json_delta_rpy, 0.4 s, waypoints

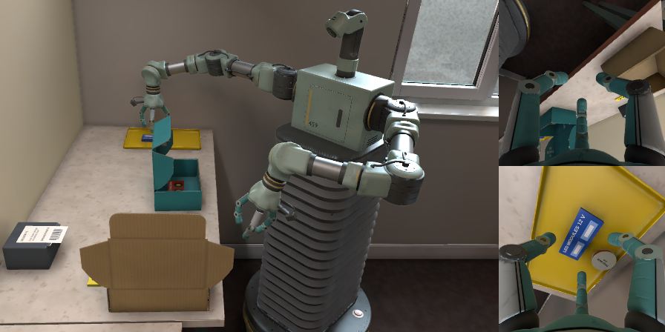R 205 -790 848, 2 4 -100, -70 -71 -4, 88, tips 0 -52 147, 45 26 146, -45 26 146. L 538 66 914, 20 -26 -94, 83 55 3, 50, tips 0 33 146, 29 -16 147, -29 -17 146. Base. Camera 1331 706 1627, -69 -57 -46, -67 74 8

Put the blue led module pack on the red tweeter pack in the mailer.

{"right": {"position": {"x": -0.6, "y": -3.5, "z": -13.5}, "rotation": {"roll": -0.4, "pitch": 0.1, "yaw": 0.6}, "thumb": {"thumb_x": 0.0, "thumb_y": 1.0, "thumb_z": 0.0}, "index": {"index_x": -1.0, "index_y": -1.0, "index_z": 0.0}, "middle": {"middle_x": 1.0, "middle_y": 0.0, "middle_z": 0.0}}, "left": {"position": {"x": -0.5, "y": 0.5, "z": 0.4}, "grip": 0.36, "thumb": {"thumb_x": 0.0, "thumb_y": 0.0, "thumb_z": -0.1}, "index": {"index_x": -0.2, "index_y": -0.4, "index_z": 0.2}, "middle": {"middle_x": 0.5, "middle_y": 0.5, "middle_z": 0.3}}}
